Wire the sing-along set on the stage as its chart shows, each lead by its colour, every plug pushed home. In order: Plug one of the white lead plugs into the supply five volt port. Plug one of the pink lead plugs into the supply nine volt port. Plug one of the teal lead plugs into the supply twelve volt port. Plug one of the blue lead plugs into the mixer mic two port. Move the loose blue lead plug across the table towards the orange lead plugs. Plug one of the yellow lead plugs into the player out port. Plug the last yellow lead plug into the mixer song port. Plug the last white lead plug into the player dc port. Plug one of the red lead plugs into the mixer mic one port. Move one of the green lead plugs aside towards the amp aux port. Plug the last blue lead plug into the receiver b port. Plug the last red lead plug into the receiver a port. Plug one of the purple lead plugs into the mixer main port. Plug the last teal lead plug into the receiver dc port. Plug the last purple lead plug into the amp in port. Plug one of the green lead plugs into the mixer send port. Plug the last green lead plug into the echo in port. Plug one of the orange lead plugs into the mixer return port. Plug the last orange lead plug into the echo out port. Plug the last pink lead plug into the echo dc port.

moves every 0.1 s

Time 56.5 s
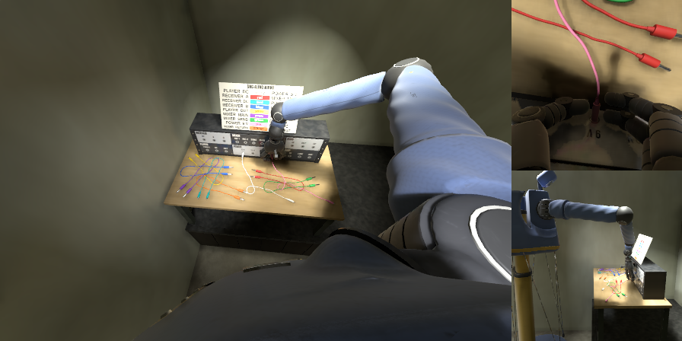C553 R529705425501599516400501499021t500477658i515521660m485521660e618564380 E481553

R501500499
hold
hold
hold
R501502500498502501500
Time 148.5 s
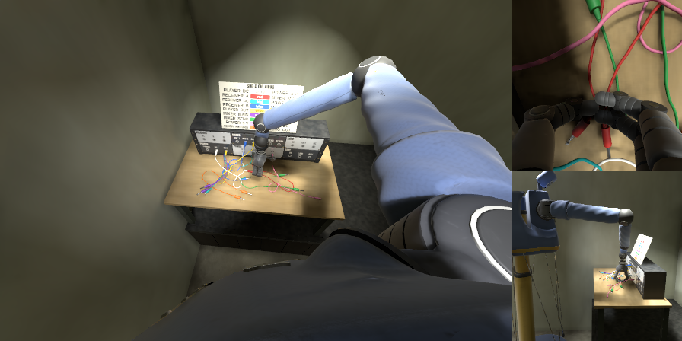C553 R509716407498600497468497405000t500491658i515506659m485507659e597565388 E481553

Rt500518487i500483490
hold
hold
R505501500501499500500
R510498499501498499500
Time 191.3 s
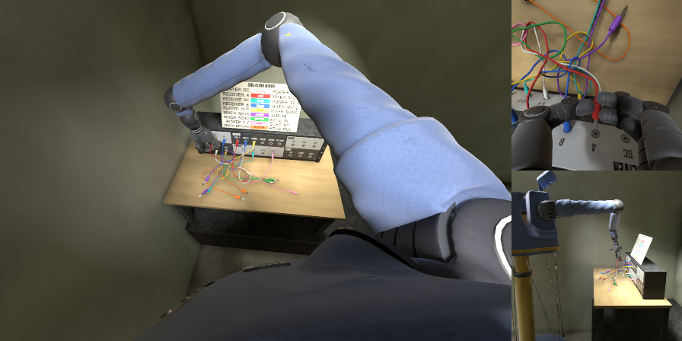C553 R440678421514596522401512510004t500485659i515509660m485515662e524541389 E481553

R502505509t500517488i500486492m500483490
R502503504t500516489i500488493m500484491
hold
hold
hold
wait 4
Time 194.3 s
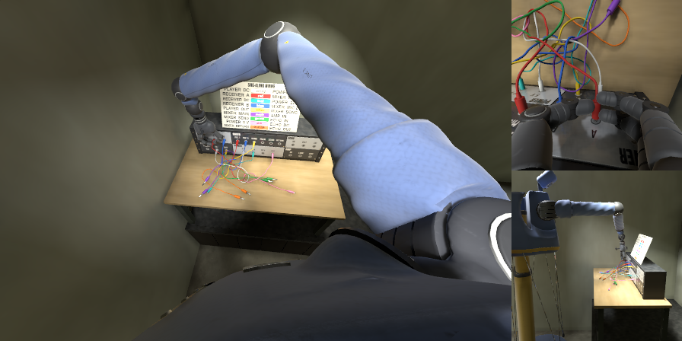C553 R440679434513598511401512512004t500485660i515509660m485514662e524546390 E481553

R503499513
R503499510e483500495
Re485500496
hold
hold
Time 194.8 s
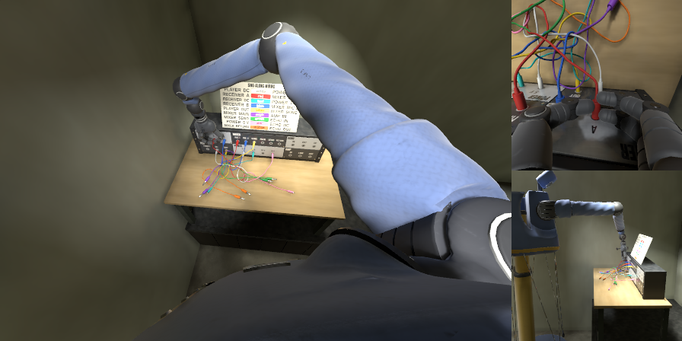C553 R441680436513599511401512512004t500485660i515509660m485514662e523547390 E481553

hold
R502499504
R502499500t500516489i500489493m500486491
R502499499t500503496i500502497m500498495
Rt500493500i500511500m500506498
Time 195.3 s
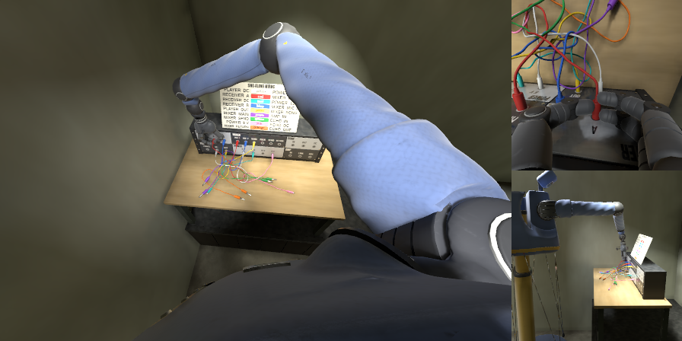C553 R441680435513598512401512512004t500485659i515510660m485515661e523546389 E481553

Rt500491500i500512500m500507498
R501498498t500491501i500510501m500507500
R500491494t500497499i500504500m500506500
R499483488500500501500t500500499
R498476472500499504500m500500501
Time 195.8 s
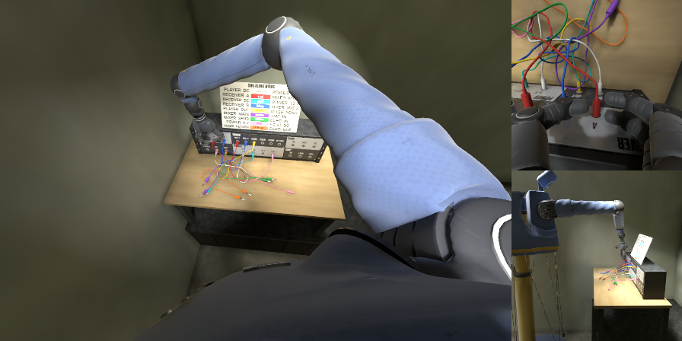C553 R440675431512599512401510512023t500477658i515521660m485523659e525544389 E481553

R499475456500496507500m500498500e520481503
R500483450499485508500m500498500
R499492455498471507500
R497502467498460504500
R496508478498454501500e494491498
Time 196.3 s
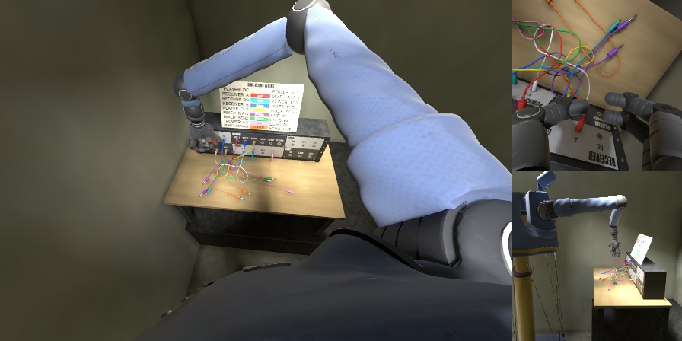C553 R437668411496599512406500466022t500477658i515521660m485522660e540534392 E481553

R495510483498452499500
R496509485498451499500
R497509484498451499500e482492496
R498508484499451499500e476488494
R497508484499451498500
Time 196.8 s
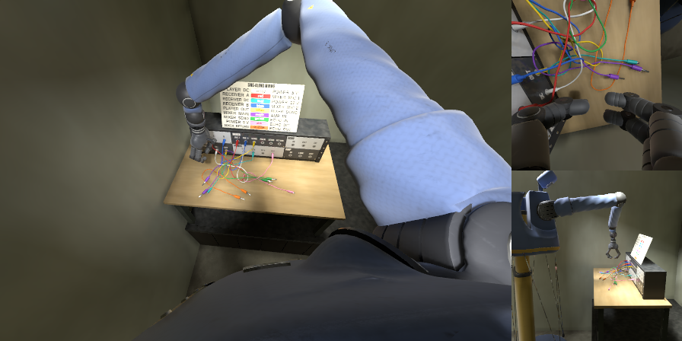C553 R435673402492600503467501406022t500477658i515521660m485522660e536528390 E481553

R497510484500451498500
R497513485500451499500e466492491
R497516485500451499500
R497519486501451498500
R498523487501452498500
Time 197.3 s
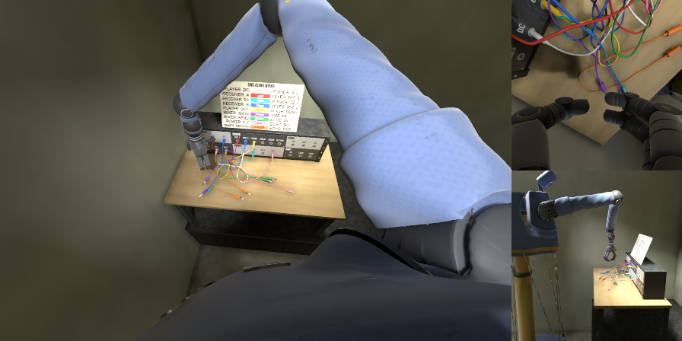C553 R432681395496600498554500416022t500477658i515521660m485522660e523522386 E481553

R498525488501454499500e473520496
R499526489501457499500e487537503
R501524491501464500500e494542505
R501519493501472500500e496537504
R501512495501482500500e493527501
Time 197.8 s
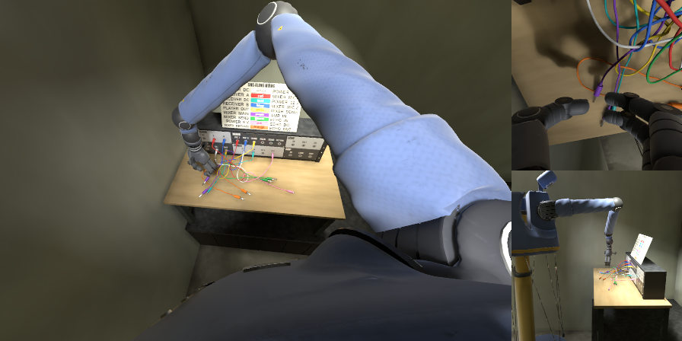C553 R431693390499600497594500466022t500477658i515521660m485522660e520536388 E481553

R501507496501490500500e491517499
R501503498501496500500e491508498
Re491507498
hold
hold
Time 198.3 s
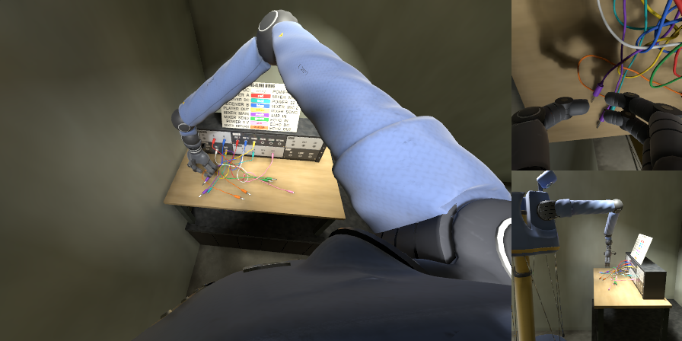C553 R431694390499600498596500472022t500477658i515521660m485522660e521540388 E481553

R501503500502503499500
R501507500506507498500
R501512499510513496500
R502516499512517494500
R502521500513519492500e461532488
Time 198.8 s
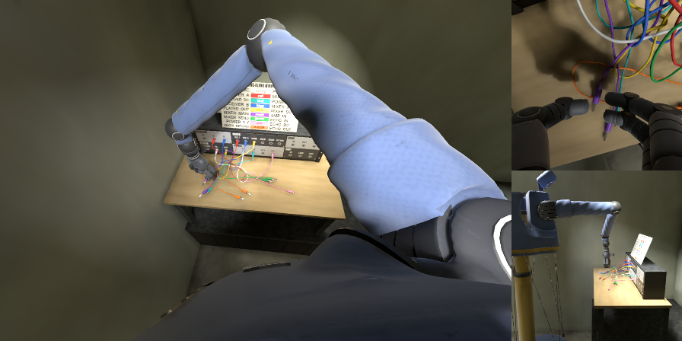C553 R432699390506599509590499456022t500477658i515521660m485522660e514544387 E481553

R503524501512517492500
R504526502508511495500e481548492
R505523503504505497500e492542495
R507517503
R503507501
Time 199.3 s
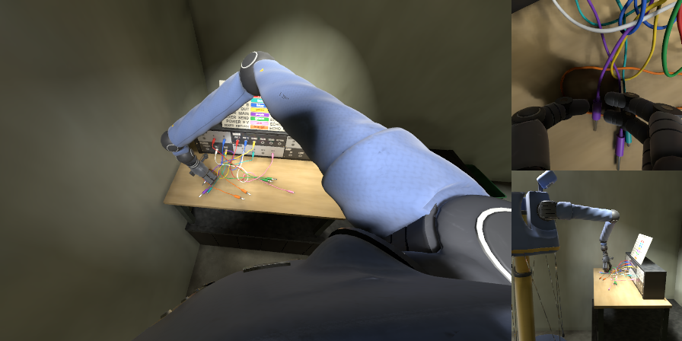C553 R433710392516597519580498441022t500477658i515521660m485522660e509561384 E481553

R501503499
hold
hold
hold
R503501501t500504500i500495500m500495500
R503501501
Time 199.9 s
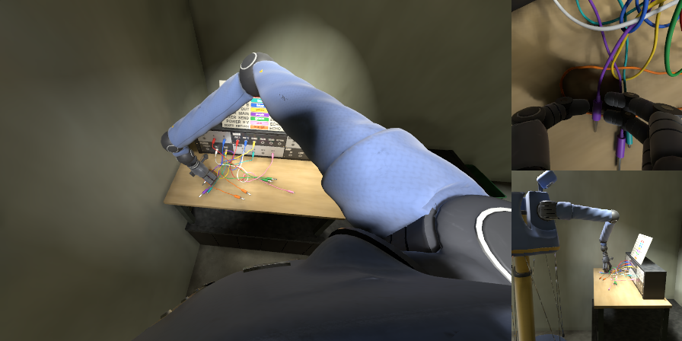C553 R434711392516597519581498441020t500478658i515520660m485520660e508562384 E481553

R503501501t500504500i500495500m500495500
Rt500503500i500495500m500495500
Rt500503500i500495500m500495500
Rt500498500i500495500m500501500
Ri500499500m500501500
